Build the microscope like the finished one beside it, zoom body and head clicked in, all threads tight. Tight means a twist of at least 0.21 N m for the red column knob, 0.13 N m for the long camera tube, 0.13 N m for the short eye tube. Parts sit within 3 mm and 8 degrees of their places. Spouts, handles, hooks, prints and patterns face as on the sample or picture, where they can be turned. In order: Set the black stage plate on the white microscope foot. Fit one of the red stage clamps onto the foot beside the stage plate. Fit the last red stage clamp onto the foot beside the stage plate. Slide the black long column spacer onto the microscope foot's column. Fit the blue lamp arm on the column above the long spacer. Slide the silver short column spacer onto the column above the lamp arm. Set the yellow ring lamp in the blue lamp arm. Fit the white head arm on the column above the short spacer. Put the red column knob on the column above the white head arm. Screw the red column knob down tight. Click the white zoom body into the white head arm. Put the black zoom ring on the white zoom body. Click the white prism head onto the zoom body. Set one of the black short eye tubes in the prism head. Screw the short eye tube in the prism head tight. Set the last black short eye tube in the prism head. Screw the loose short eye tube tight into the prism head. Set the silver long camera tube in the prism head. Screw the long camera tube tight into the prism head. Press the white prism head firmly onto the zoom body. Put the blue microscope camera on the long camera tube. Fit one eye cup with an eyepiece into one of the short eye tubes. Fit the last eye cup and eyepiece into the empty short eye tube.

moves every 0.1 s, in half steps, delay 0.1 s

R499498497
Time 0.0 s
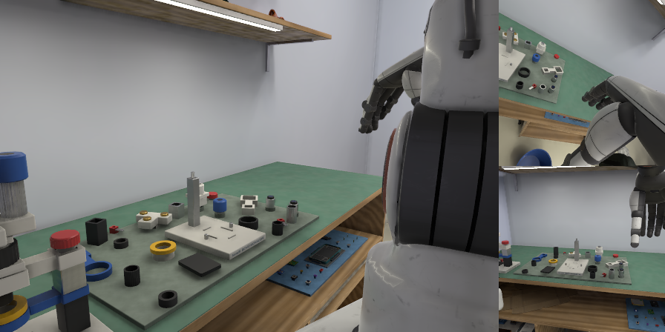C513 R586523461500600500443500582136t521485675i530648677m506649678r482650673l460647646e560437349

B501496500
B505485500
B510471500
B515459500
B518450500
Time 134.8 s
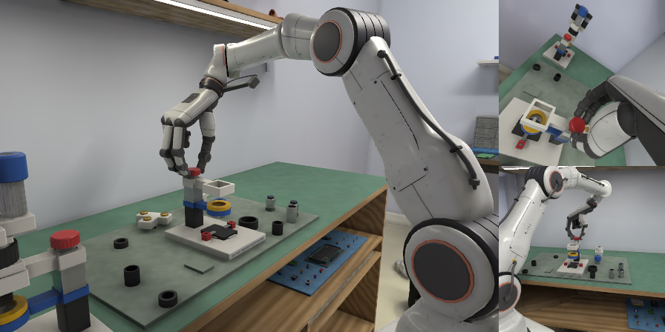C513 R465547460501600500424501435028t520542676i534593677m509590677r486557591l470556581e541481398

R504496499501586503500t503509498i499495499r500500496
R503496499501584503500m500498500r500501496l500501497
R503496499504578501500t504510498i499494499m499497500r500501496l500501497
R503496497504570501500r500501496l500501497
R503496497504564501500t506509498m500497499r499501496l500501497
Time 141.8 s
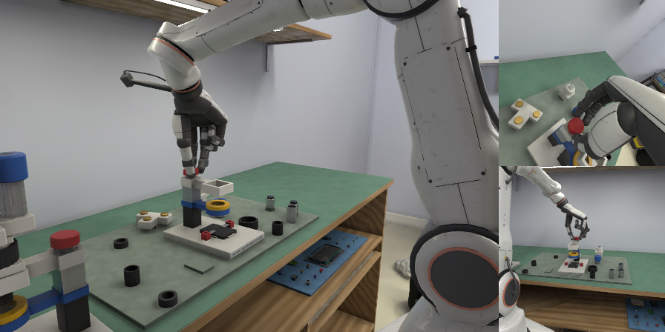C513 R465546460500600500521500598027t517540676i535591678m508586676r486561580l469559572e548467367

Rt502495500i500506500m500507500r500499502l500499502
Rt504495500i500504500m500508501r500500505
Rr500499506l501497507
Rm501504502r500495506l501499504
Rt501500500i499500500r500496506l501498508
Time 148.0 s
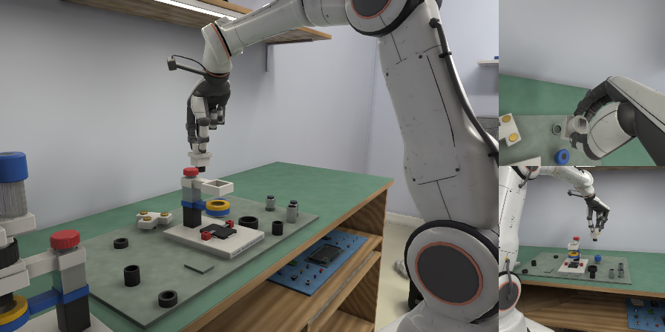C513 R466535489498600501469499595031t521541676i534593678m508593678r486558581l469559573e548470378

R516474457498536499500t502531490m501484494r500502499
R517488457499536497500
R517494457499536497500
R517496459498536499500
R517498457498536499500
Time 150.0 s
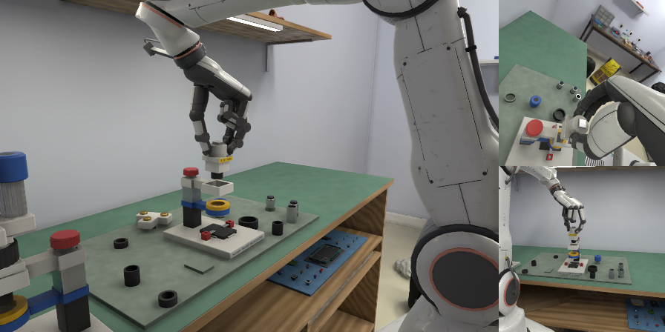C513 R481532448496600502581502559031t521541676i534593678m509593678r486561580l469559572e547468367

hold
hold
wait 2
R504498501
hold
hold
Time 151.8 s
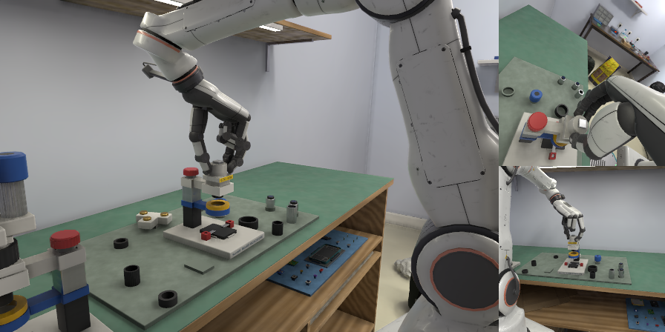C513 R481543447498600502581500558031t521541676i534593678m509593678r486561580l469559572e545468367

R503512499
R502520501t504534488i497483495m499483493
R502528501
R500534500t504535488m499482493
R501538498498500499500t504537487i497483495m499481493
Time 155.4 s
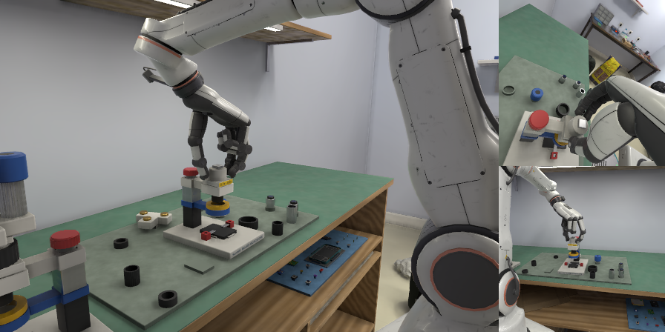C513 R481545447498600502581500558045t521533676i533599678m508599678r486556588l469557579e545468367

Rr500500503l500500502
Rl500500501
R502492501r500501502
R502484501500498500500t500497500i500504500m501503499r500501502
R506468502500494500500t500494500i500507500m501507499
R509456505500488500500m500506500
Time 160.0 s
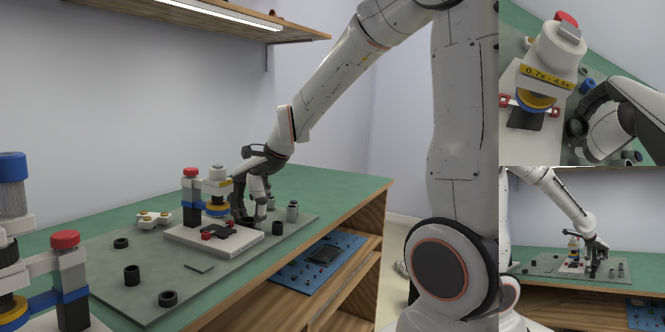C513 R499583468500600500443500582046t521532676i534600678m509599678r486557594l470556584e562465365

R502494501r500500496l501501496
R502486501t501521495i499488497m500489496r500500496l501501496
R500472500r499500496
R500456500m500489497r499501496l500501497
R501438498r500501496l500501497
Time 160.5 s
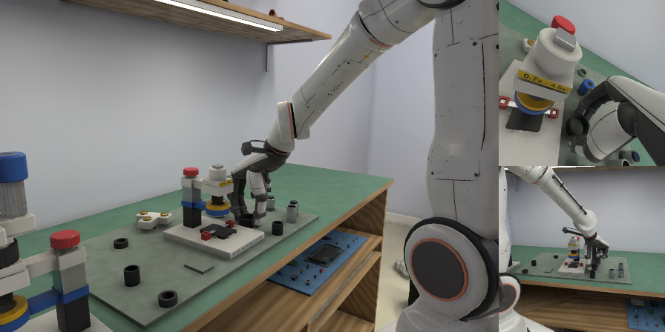C513 R499580468500600500443500582042t521535676i534599678m509598677r486557587l470557578e563465363

R503424499
R503418499i498489498r500501496l500501497
R502414501
R500416500
R500414500t502520496r499502498l500501499
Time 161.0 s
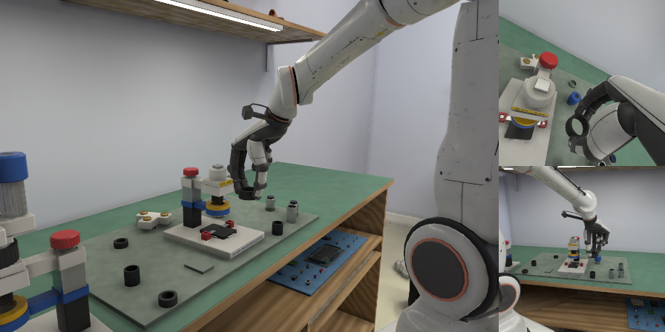C513 R500560468500600501443499582042t521535676i534599678m509598678r486558581l469559573e567464355

R498418495
R491418488500496500500
R481428476500494500500t501519496i499491498m500491497r500502499
R467444463500490500500t501517496m500492497
R455462448499486502500t501516496i499492498
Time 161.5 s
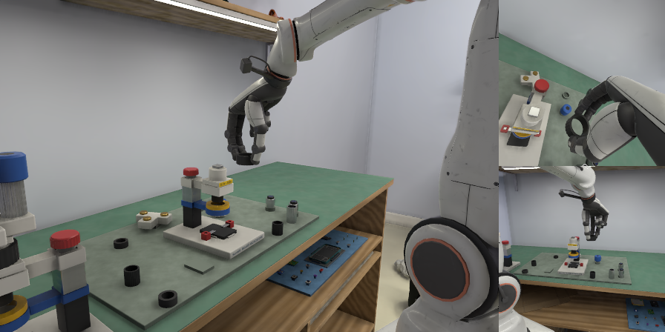C513 R497537465500600501441499581043t521534676i533599678m509597678r486560579l469560572e570464350

R448478439499484502500m500493498
R449492439499486502500t501516497
R457502448499488502500t501518496i499491498m500492497
R470508464499490502500t501519496
R483516481
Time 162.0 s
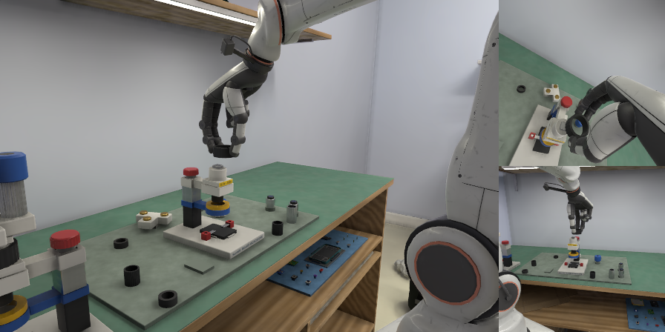C513 R484532450499600502432498573043t521534676i534599678m509598678r486561579l469560572e574464346

R494514494
hold
hold
R503498499499500502500
hold
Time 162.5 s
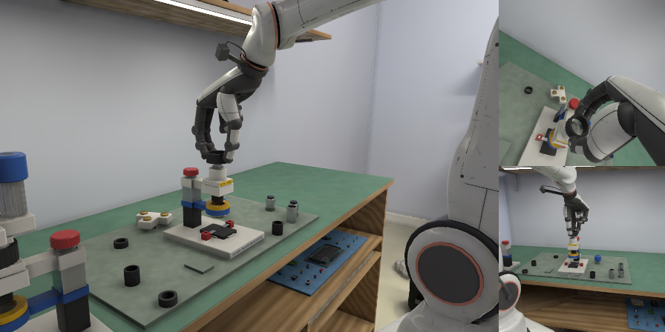C513 R482535447498600501430498571043t521534676i534599678m509598677r486561579l469560572e574464346

R502500501
R502502501
R503508503497500501500
R503512503497500503500
R501514503
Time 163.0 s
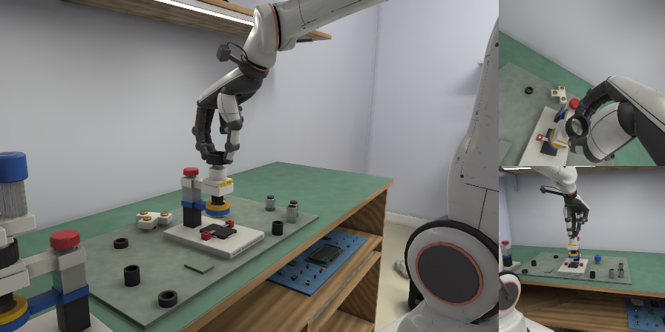C513 R482535447497600501430498571043t521534676i534599678m509598677r486561579l469560572e574464346

R502512501
R501514498
R500516500
R502520501
R502522501
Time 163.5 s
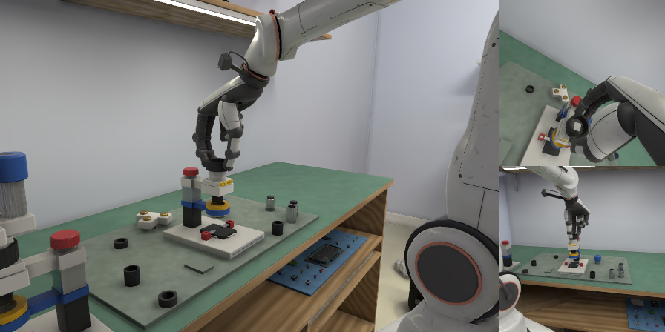C513 R482540448496600500430498571043t521534676i534599678m509598677r486561579l469560572e573464346

R500522500
R501518498
hold
hold
R502500501t501515497i499493498m500493498
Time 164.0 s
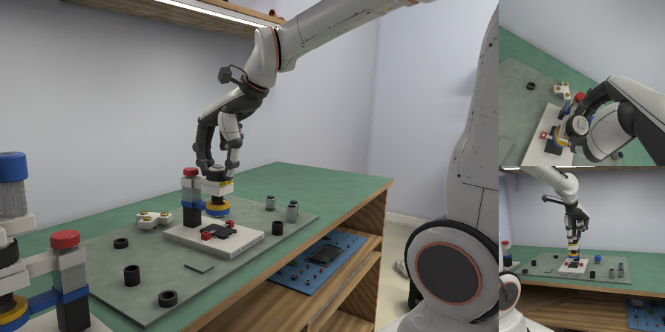C513 R482545448496600500430498571043t521534676i534599678m509598677r486561579l469560572e573464347

Rt500505499i500497499m500498499
Rt500499500i500501500m500501500
Rt500499500i500501500m500501500
Rt500498500i500502500m500502500
Rt500498500i500502500m500502500
Rt500496500i500504500m500504500
Rm500504500r500499501l500499501
Rr500498506l501497504
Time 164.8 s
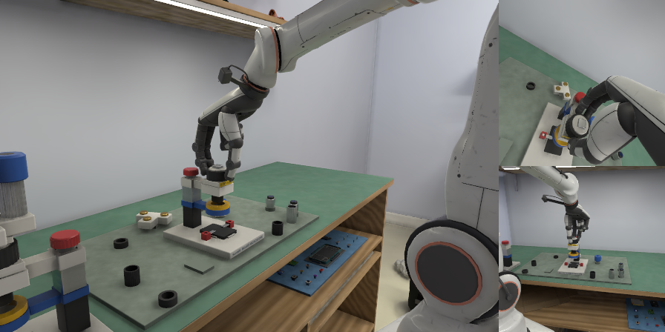C513 R482545448496600500430498571052t521529676i534603678m509602677r486561579l469560572e573464347

Rm500502500r500498505l502496506
Rr500498509l500499506
Rr500499506l500499504
Rr500500505
Rr500500503l501500502
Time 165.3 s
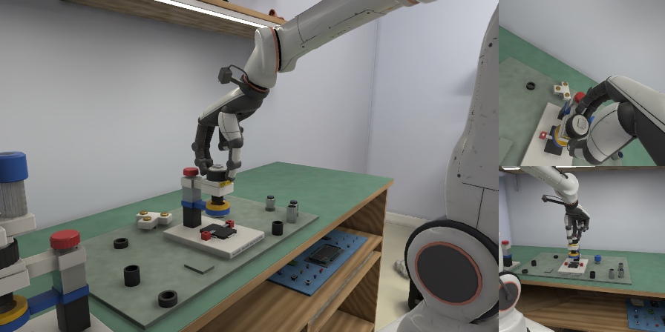C513 R482545448496600500430498571055t521528676i534605678m509605677r486558589l469556580e573464347

R500496500r500500503l501500502
R500488500l501500502
R503478499r500499502l500500503
R502462501l500500502
R497452503500498500500t501497500i500504500m500503500
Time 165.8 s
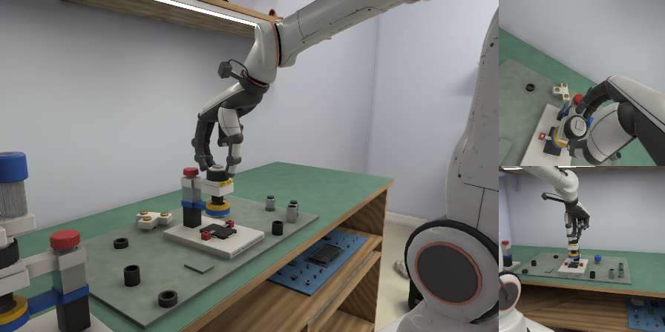C513 R482541448496600500430498571056t521528676i534605678m509605677r486557593l469556584e573464347

R481458510500492500500t500491500i500509500m500509500
R463472521501486498500t500486500i500514500m500514500
R444486533501478498500t500483500i500516500m500517500
R425494543500470500500t500487500i500512500
R414500550500466500500
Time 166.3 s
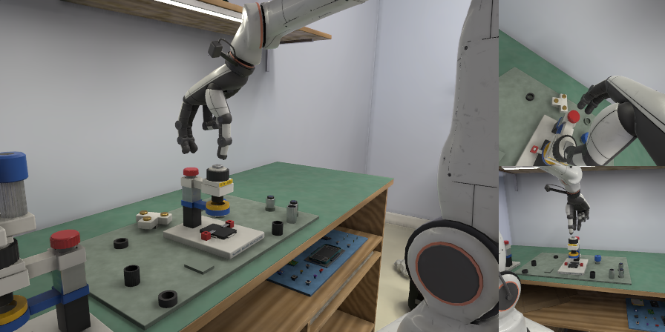C513 R472533453498600500421498561089t521511676i534622678m509622678r486557594l469556584e567464354

R409502552502464501500
R407510552502464501500
R410522550502466501500
R417544547501470503500
R431560537501474503500
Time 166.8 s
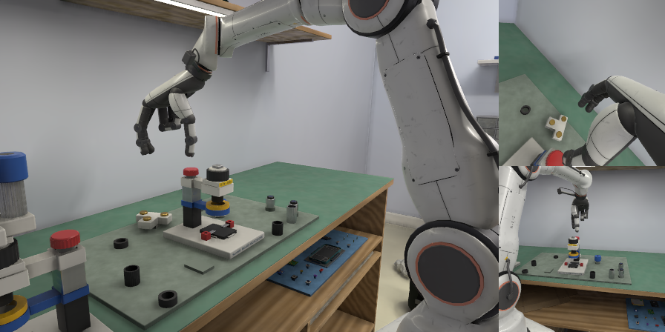C513 R447537467501600500405501532097t521507676i534625678m509625677r486557594l469556584e547471379

R452574527501482503500
R471584517501490503500
R489588507
R499586502
R503580499501500503500
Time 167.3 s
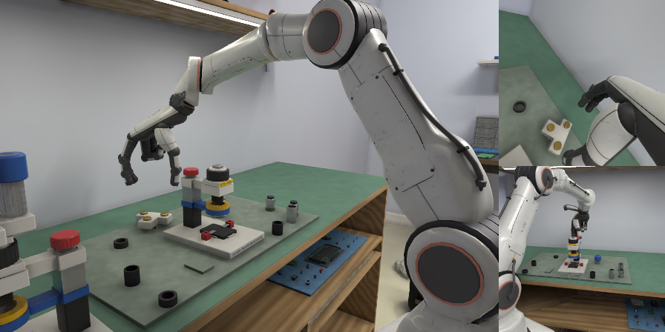C513 R437559473501600500402501519097t521507676i534625678m509625677r486557594l469556584e535480392

R503568499
R503548499
R503526499
R503510499
hold
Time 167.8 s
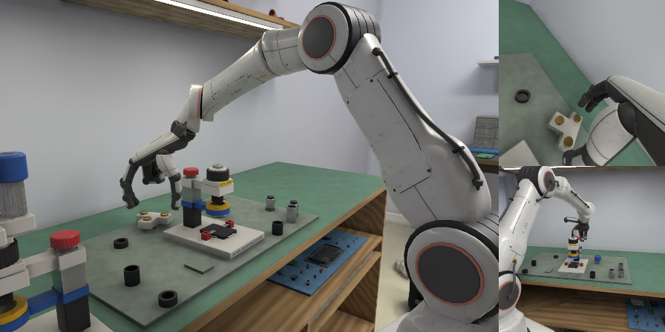C513 R437573473500600500402500519097t521507676i534625678m509625677r486557594l469556584e534482394

R503498499
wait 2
R503502499
R503508499
R503516499
R502522501
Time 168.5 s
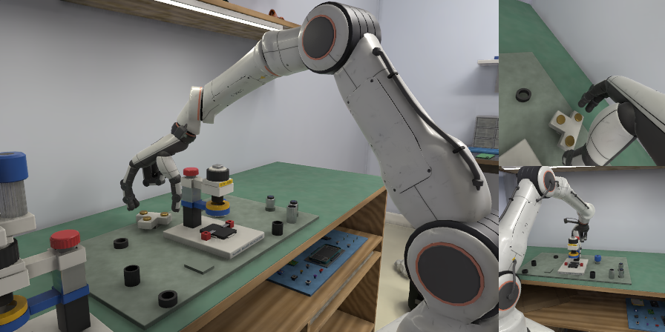C513 R437574473500600500402500519097t521507676i534625678m509625677r486557594l469556584e534482394

R503528499
R501526498t500505500i500496500m500497500
R501518498t500510500i500491500m500492500
R503510499t500503500i500499500m500499500
R502504501t501511500i499495500m500495500r500500498l501500499
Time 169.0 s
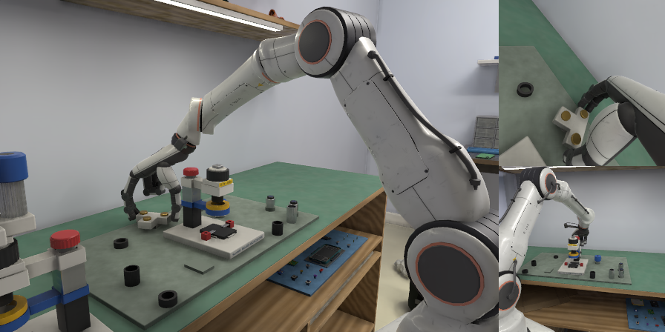C513 R437581473500600500402500519089t521511676i534621678m509622678r486557594l469556584e533484396

Rt502526498i499488500m499489499r500500496l501500496
Rt503540494i498480499m499481497r500500496
R503498499t502541493i498480498m499481496r500500496l501501496
R503496499t502543492i498477498m500478496r500500496l501501496
R503488499r500500496
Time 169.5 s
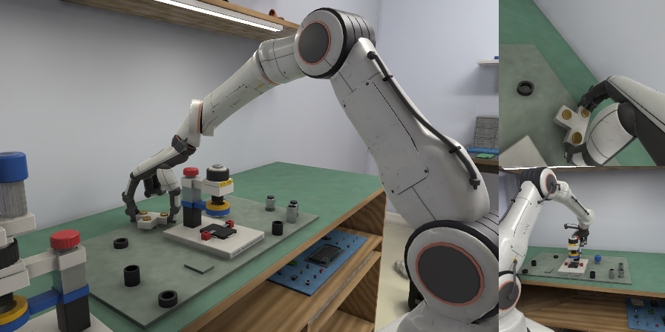C513 R437582473500600500402500519082t521516677i533620678m509620678r486557589l470556580e532484396

R503476499t503541492i499477498m500479496r499501496l500501497
R500452500t503540493i499479498m499480496r499501496l500501497
R500432500t503538494i499480498m499482497r500501496l500501497
R503414499t502535494i499482498m499483497r500501497l500501497
R505408498499502502500t502533495i499483499m500484497r500502497
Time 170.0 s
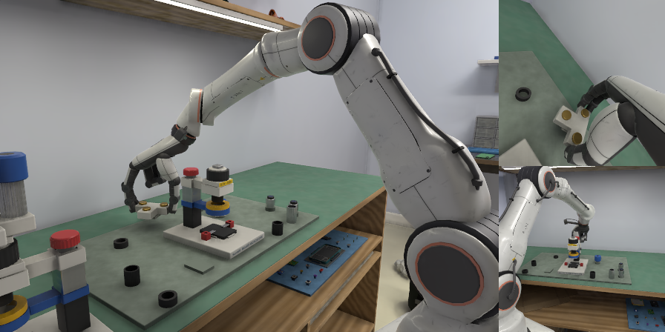C513 R437573473500600501402500519082t521516677i534619678m509619678r486558583l470558575e534482394

R510406495499508502500t502531496m500485498l500501498
R516406491500516500500i499484499r499502499l500501499
R524406487500526500500t502530496r499502499
R529408485500532500500
R532418482500534500500t502531496
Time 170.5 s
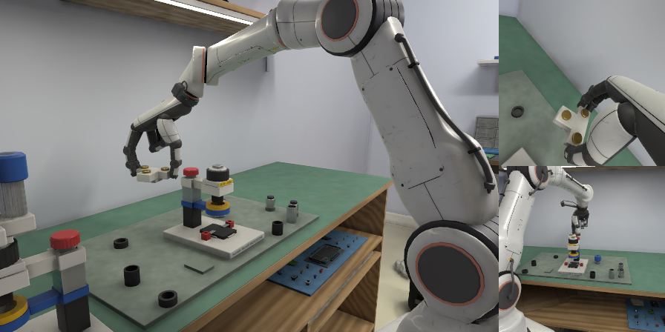C513 R440548471499600501405499532083t521515677i534619678m509620678r486560580l469560572e540475386

R532430482500536500500t502532495i498483498m499484497
R532448482501538498500t502533495
R533466480501538498500t503534495i498482499m499483497
R533484480498538499500i499482499
R534494482498538499500
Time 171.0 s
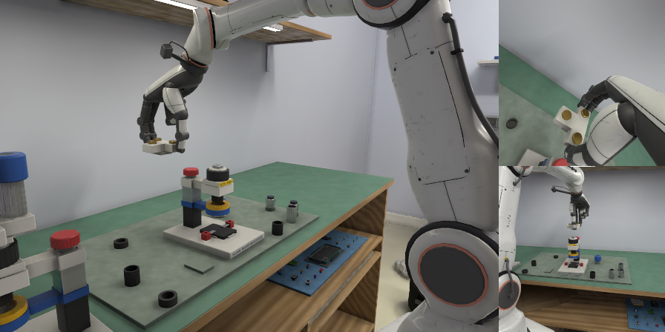C513 R448532466498600501422498563082t521516677i533619678m509619678r485561580l469560572e549468373

R533500480501536498500
R533500480501536498500t502535494i499481498
R533498480501538498500
R535498481499538497500
R533498480498538499500
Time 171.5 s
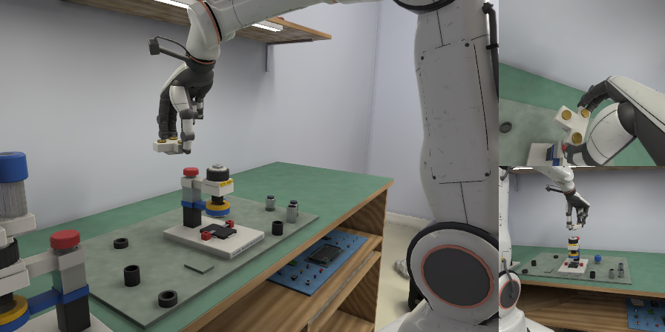C513 R457531461498600501450498587082t521516677i534619678m509619678r485561580l469560572e556465364

R534500482500538500500
R532500482499536497500t502533495i499482499
R533500480499538497500
R533500480499538497500
R535500481499538497500
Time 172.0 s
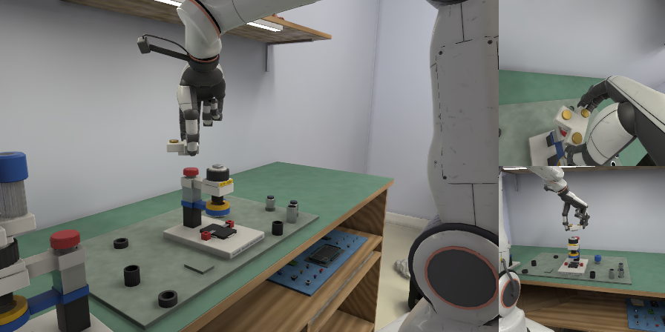C513 R466531456497600502485498599082t521516677i534619678m509619678r485561580l469560572e559465360

R532500482498536499500
R532500482498536499500
R533500480497538497500
R535500481497538497500
R534500482498538499500
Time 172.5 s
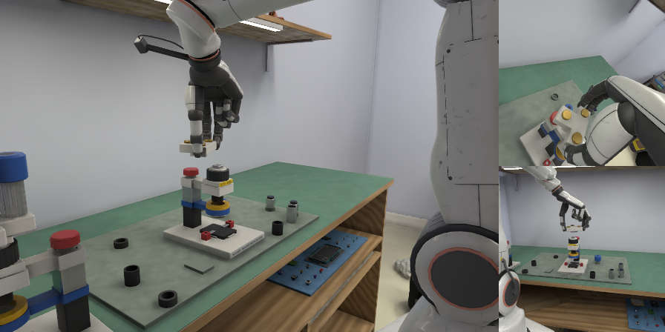C513 R475531451497600502522498598082t521516677i534619678m509619678r485561580l469560572e560464358

R532502482498536499500
R530504481496534499500
R527508484497530497500
R519514490499522497500
R511518493498512499500
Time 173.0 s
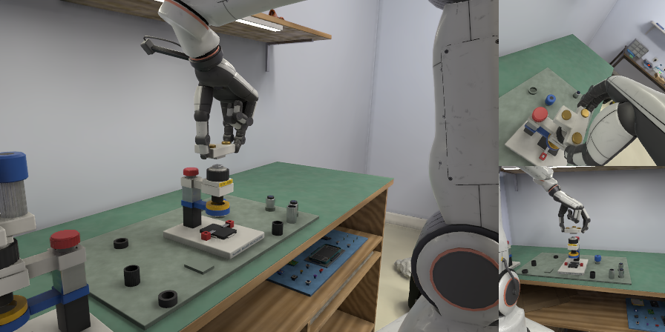C513 R483532447496600503552499585082t521516677i534619678m509619678r485561580l469560572e559464359

R508512496496506499500
hold
hold
hold
R501498496502500501500
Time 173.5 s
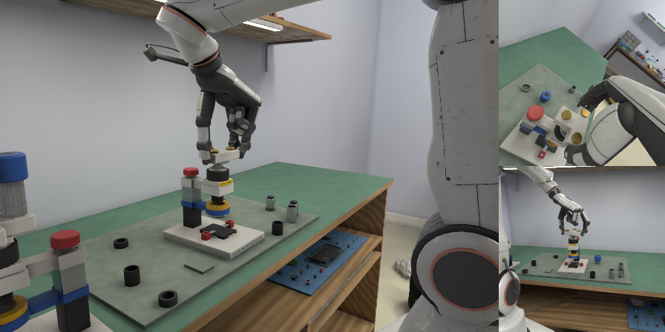C513 R484535446497600502558500582082t521516677i534619678m509619678r485561580l469560572e558465359

R501500496
R501502496501500503500
R501504498
R503506499
R502510501
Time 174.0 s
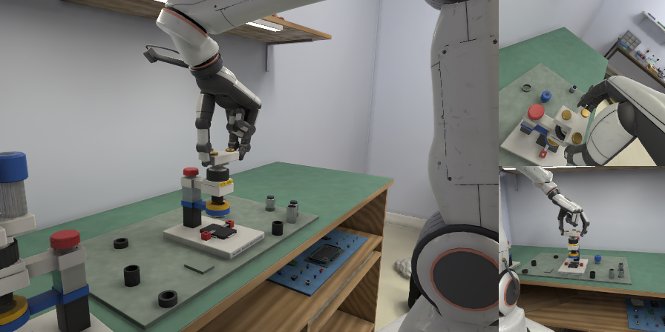C513 R484536446496600503558500582082t521516677i534619678m509619678r485561580l469560572e559465359

R502512501
R501516498
R501522498
R500528500
R500532500
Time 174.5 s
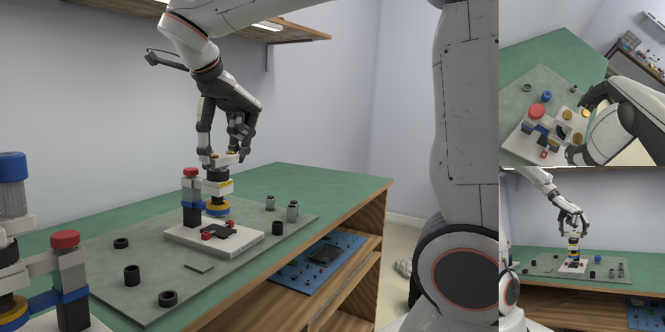C513 R484537446495600503558500582082t520516676i534619678m509619678r485561580l469560572e559464359

R500536500
R500538500
R500542500t504535495
R499542497
R499542497t504537495i499482499m500483498
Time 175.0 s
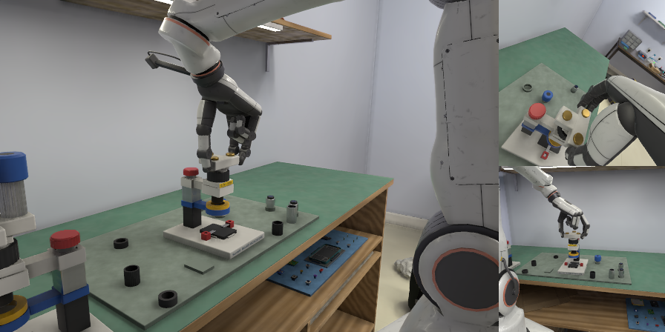C513 R484539446495600504558500582082t519515676i534618678m509619677r485561580l469560572e559464359

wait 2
R499536497
R501526498
R501512498
R501500498
R501492498
R501488498
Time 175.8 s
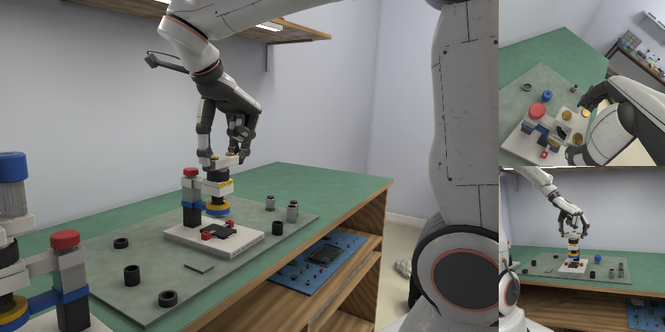C513 R484538446496600503558500582082t520515676i534618678m509619678r485561580l469560572e559465359

Rt503534495i498482498m499483497
R503490499
hold
Rt502533495i499483498m499484497
hold
R504496499t501533496
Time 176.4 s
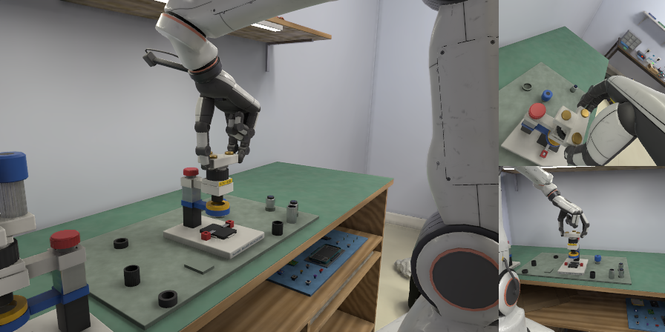C513 R484537446496600502558500582082t521515676i534619678m509619678r485561580l469560572e558465359

R504500499t500525497i499488499m500488498
Rt500508500i500496500m500496500
Rt501500500i500501500m500501500
Rt500499500i500502500m500501500
Rt500499500i500502500m500502500
Rt500499500i500502500m500502500
Rt500494500i500505500m500506500r500499502l500499502
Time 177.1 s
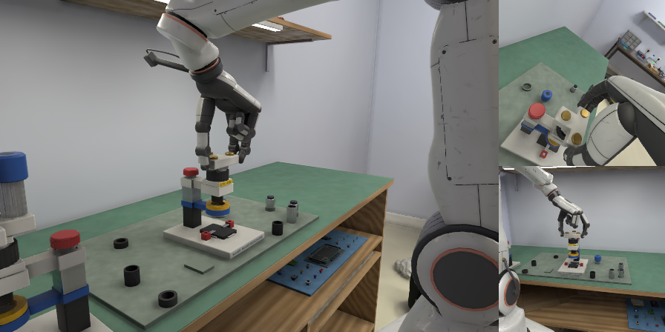C513 R484537446496600503558500582088t521512677i534621678m509621678r485561580l469560572e558465359

Rr501496505
Rt500496500i499502500m500502500r500497509l501497507
Rt501500500r500499506l502496506
Rr500500504l501498507
Rr500500503l501499506
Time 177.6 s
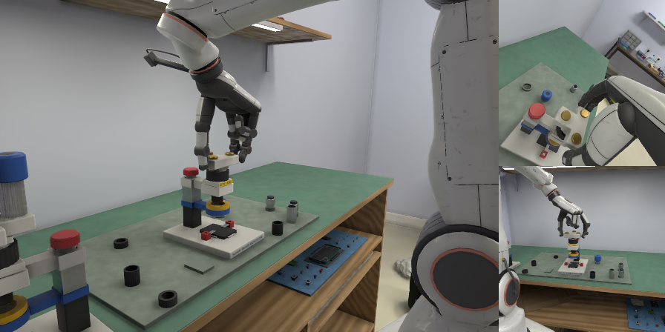C513 R484537446496600503558500582097t521507677i533625678m510626678r486558588l470556579e559465359

Rt500501500r500499504l500501504
Rr500500503l501500503
R503496499r500500503
R503488499
R501476498
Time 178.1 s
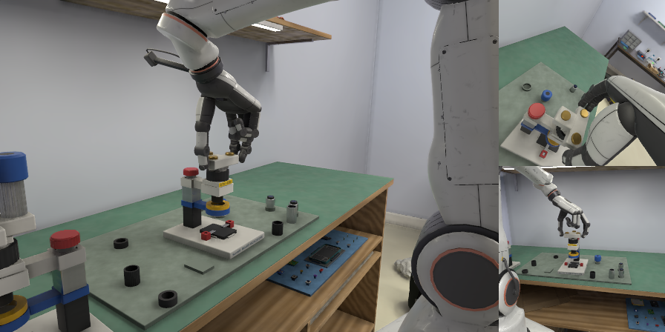C513 R484537446496600503558500581096t522508677i533625678m510625678r486557593l470555585e559465359

R501462498
R499452497t500503500i500497500m499497500
R492460487500494500500t500509500i500492500m499492500
R480474474500484500500t500512500i500488500m500488500
R465488456501476498500t500511500i500488500m500488500
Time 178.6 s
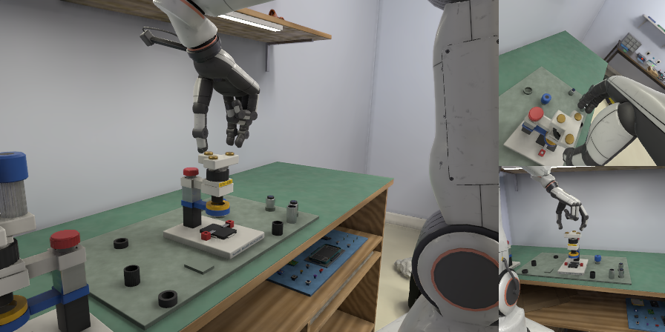C513 R482527443496600503555500584085t522513677i533619678m509620678r486557594l470555585e559464358

R453496441501468498500t500510500i500488500m500488500
R446500432501464498500t500509500i500488500m500488500
R445502429500462500500t500509500i500488500m500488500
R445508429498460499500t500509500i500488500m500488500
R445520429498462499500t500510500i500495500m500495500
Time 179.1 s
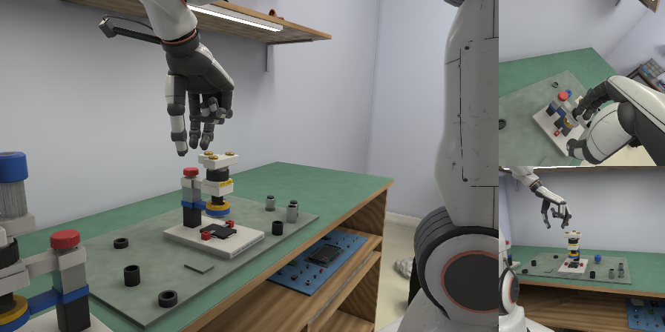C513 R468527426498600503526498597049t522529677i533600678m509600678r486557594l470555585e563464355

R444538431498464499500t500505500i500499500m500499500
R447554430497462501500t500508498i500494499m500495498r500500499l500500498
R449566435497464501500t499501500i500498500m500497500r500500501l500500499
R452574438497466501500t500502500i500498500m500499500r500500501
R458582447497470501500t501514497i499494498m500494498r500501498l500501498
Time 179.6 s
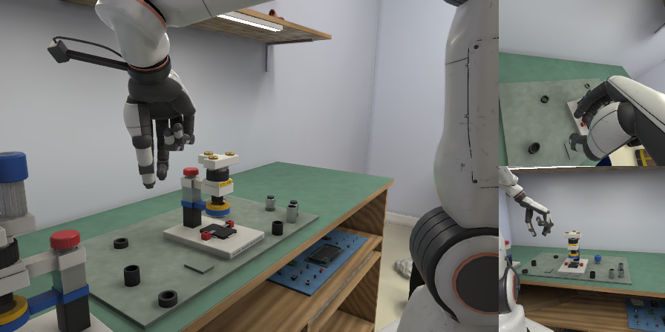C513 R453540407500600502491498600033t521538676i533592678m509593677r486557594l470555584e562464354

R465588456497476501500t500501500i500501500m500500501r499500500l500500501
R479592471497484501500t500503500i500499500m500498500r500500499l501500500
R490590486497492503500t499493502i501504501m500504501r500500501l501499502
R499582496m500502500
R502570501l500500501
